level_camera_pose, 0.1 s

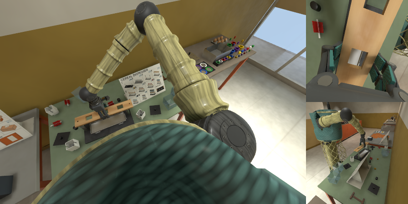R -362 691 350, 1 100 0, 39 0 -92, 74. Base. Head -34 57. Camera 1636, 0 84 54, 100 0 0
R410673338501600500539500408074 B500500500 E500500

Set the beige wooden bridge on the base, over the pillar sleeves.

R405676332501600500539500408062 E501500
